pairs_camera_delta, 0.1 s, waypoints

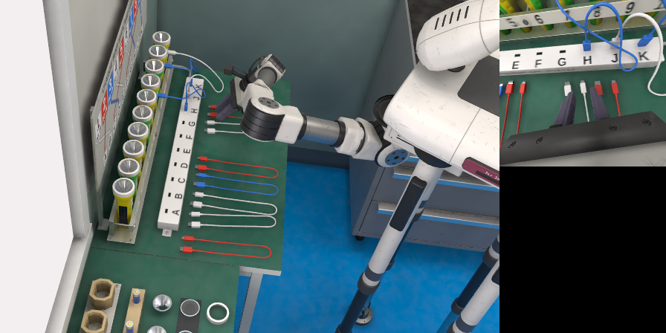R -88 -166 2070, -67 51 53, -9 -77 63, 28. Base. Camera 2285, 12 -65 -75

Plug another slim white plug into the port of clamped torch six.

position x=-1 y=+5 z=+6 rotation rx=-1.7 ry=+1.7 rz=+1.2
